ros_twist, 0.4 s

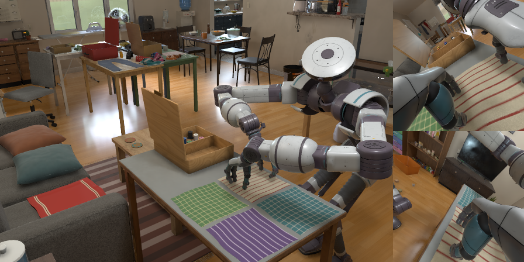R 522 37 36, 0 0 -100, -21 98 0, 57, tips 21 19 153, 30 97 155, 6 97 155. L 706 74 37, 1 1 -100, -20 98 1, 55, tips 21 -20 153, 30 -96 155, 5 -96 154. Base. Camera 1440 1294 915, -36 -84 -40, -91 41 -3

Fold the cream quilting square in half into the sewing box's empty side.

right_twist: {linear: {x: 0.002, y: 0.001, z: -0.008}, angular: {x: 0.00, y: 0.00, z: 0.00}}
right_gripper: {position: 0.057}
right_thumb: {thumb_x: 0.000, thumb_y: 0.000, thumb_z: 0.000}
right_index: {index_x: 0.000, index_y: 0.000, index_z: 0.000}
right_middle: {middle_x: 0.000, middle_y: 0.000, middle_z: 0.000}
left_twist: {linear: {x: 0.000, y: 0.000, z: -0.005}, angular: {x: 0.00, y: 0.00, z: 0.00}}
left_gripper: {position: 0.056}
left_thumb: {thumb_x: 0.000, thumb_y: 0.000, thumb_z: 0.000}
left_index: {index_x: 0.000, index_y: 0.000, index_z: 0.000}
left_middle: {middle_x: 0.000, middle_y: 0.000, middle_z: 0.000}
cmd_vel: {linear: {x: 0.000, y: 0.000}, angular: {z: 0.000}}
